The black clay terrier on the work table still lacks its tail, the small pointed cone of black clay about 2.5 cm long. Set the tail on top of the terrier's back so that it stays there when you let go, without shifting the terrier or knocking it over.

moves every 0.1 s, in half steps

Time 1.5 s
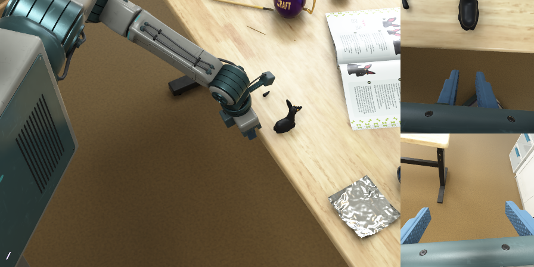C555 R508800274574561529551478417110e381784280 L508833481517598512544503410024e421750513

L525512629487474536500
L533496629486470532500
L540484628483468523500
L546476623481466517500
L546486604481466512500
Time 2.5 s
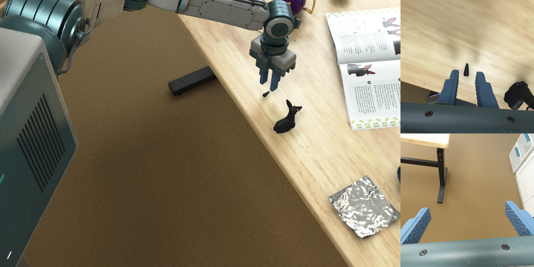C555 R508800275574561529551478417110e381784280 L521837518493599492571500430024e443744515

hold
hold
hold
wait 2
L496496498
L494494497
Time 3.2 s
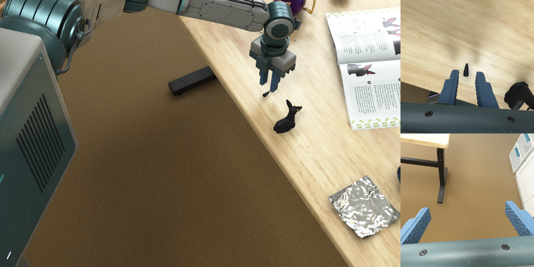C555 R508800275574561529551478417110e381784280 L521837518493599492571500430024e443745514

hold
hold
hold
L497502500
L497510500
L497518500
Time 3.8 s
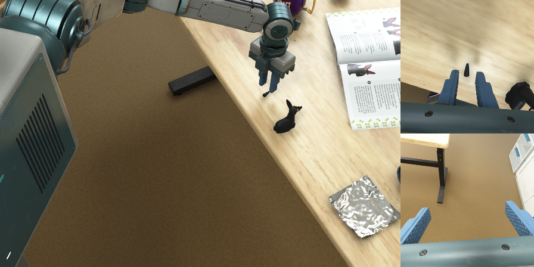C555 R508800275574561529551478417110e381784280 L521838518493599492571500430024e443745514

L497524500
L499524499501498499500
L497522500
L499516499
L499510499500500500500
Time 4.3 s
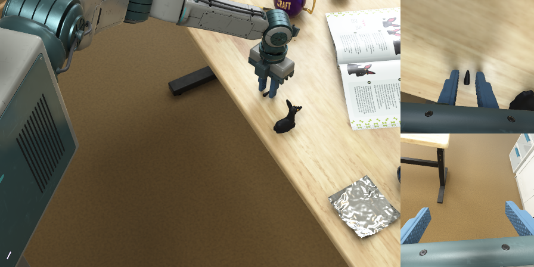C555 R508800275574561529551478417110e381784280 L521844518493599493572500430024e443750511

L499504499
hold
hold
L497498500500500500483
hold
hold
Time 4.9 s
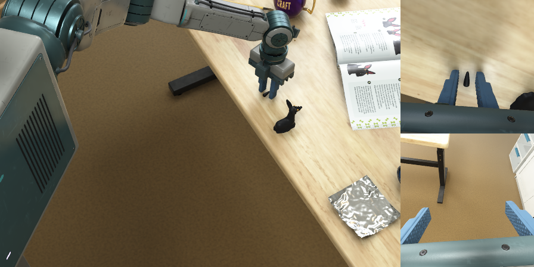C555 R508800275574561529551478417110e381784280 L521844518493599492571500430024e444751510

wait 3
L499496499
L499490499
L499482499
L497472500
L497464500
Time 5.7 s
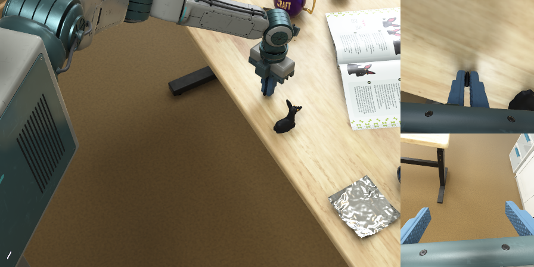C555 R508800275574561529551478417110e381784280 L521842518493599492571500430007e443749511

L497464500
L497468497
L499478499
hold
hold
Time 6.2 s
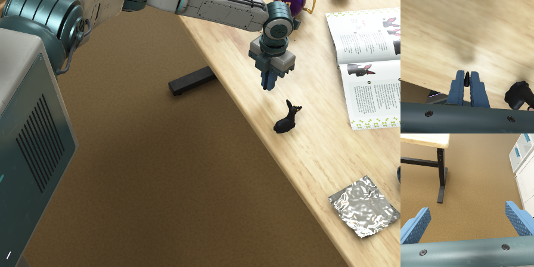C555 R508800275574561529551478417110e381784280 L521837517493599492571500430009e443744515

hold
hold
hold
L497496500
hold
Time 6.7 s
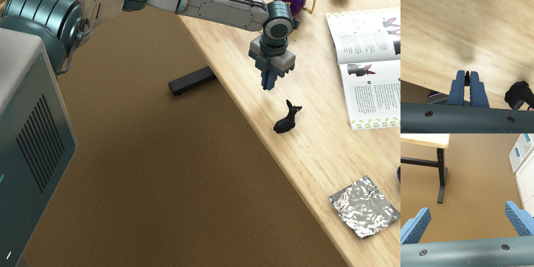C555 R508800275574561529551478417110e381784280 L521837518493599492571500430007e443744515

L499496501
hold
L497496500
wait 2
L499490499507500496500
L499482496515498492500
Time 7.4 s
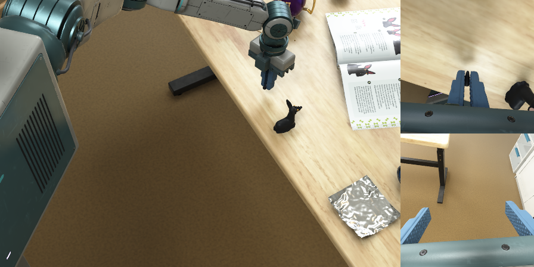C555 R508800275574561529551478417110e381784280 L521837518493600493571500430007e442744515

L501472489528496483500
L500468479538492476500
L502468469547492471500
L503472462550492469500
L505478458550492466500
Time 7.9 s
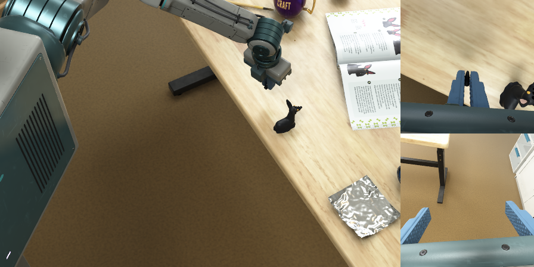C555 R508800275574561529551478417110e381784280 L521832514507598518575507434007e436740519

L506482456551490464500
L509486457552490462500
L509488457552492462500
L508490455552492462500
L507492454552494462500
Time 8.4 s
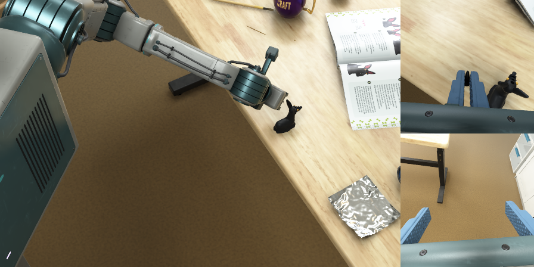C555 R508800275574561529551478417110e381784280 L523829504532576557582509443007e425761504

L507496454552494462500
L507500454550494460500
L508502455550496460500
L509506457549496461500
L509510462543498467500
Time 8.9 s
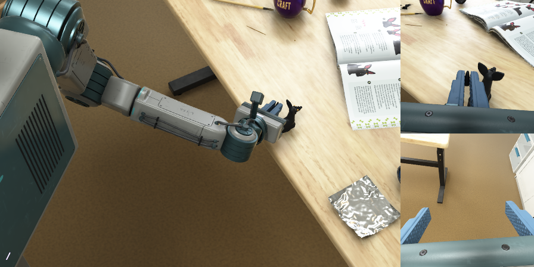C555 R508800274574561529551478417110e381784280 L525829495545542579586504449007e417781475

L507512469535500471500
L505514479524502481500
L506514489513502491500
hold
L501504499501500499500
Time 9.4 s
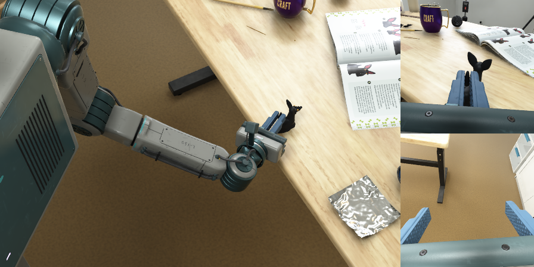C555 R508800274574561529551478417110e381784280 L527832490550517585586500449007e419786463

hold
hold
hold
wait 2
L497498503
L498500504
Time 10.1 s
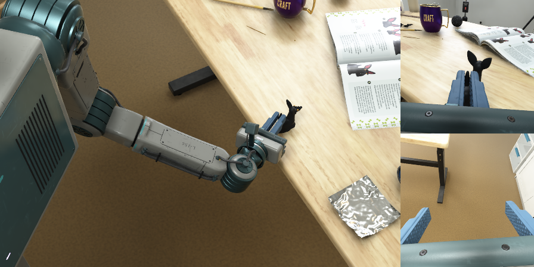C555 R508800274574561529551478417110e381784280 L527832490550517585586500450007e419786463

hold
hold
hold
L500500500
L501504499
L501506499
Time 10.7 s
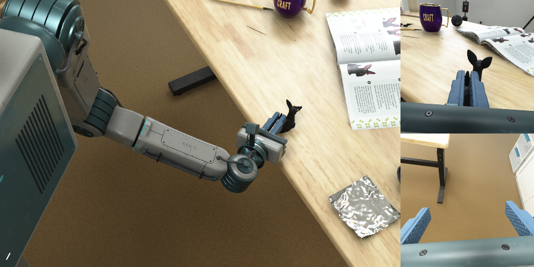C555 R508800274574561529551478417110e381784280 L527833490550517585586500450007e420786462

L499508499
hold
L497502500
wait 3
L500498500500500500508
hold
hold
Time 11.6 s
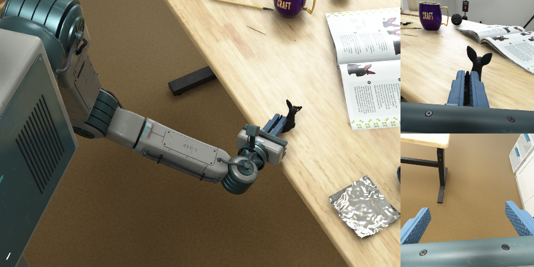C555 R508800274574561529551478417110e381784280 L528834490550517585586500449007e420786462

hold
hold
hold
L496496498
L492494491
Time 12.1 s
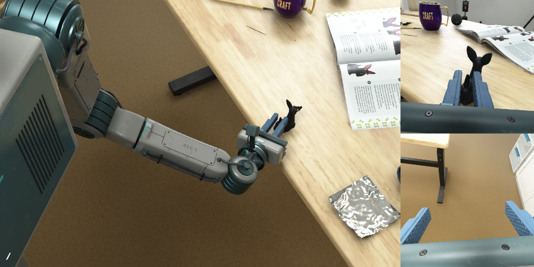C555 R508800274574561529551478417110e381784280 L527834490550517585586500449015e420786462

L485488481
L478478466
L470462457497500503519
L466448453491500505500
L467440457484498509500
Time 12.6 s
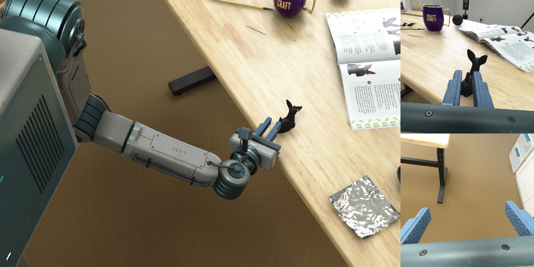C555 R508800274574561529551478417110e381784280 L523829483549520585586500450015e414787460

L472440466477498513500
L479444476472500517500
L484450482469500517500
L488458484474500516500
L489468485481500512500
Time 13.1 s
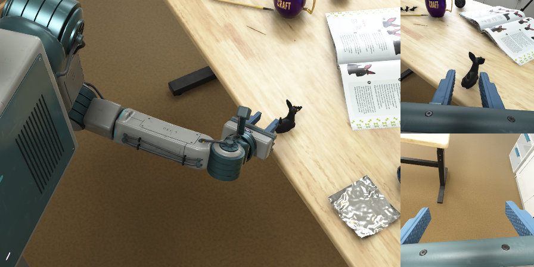C555 R508800274574561529551478417110e381784280 L518817476545543578586501450034e409784466

L492478488488500508500
L495488494494500503500
hold
hold
hold
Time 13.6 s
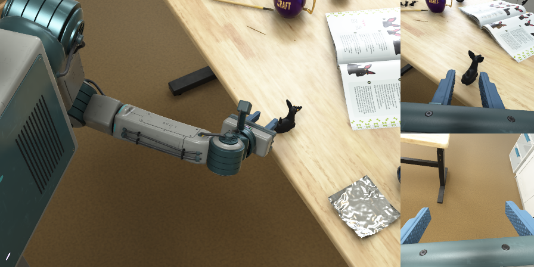C555 R508800274574561529551478417110e381784280 L517815475544547576586500450034e409783467

hold
hold
hold
hold
hold
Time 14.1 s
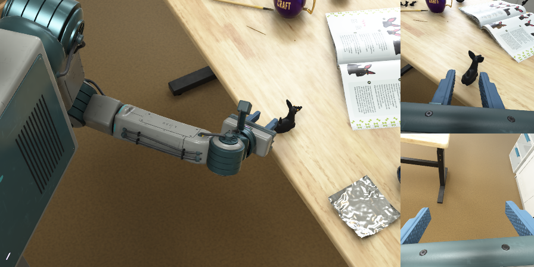C555 R508800274574561529551478417110e381784280 L517815475544547576586500450034e409783467

done
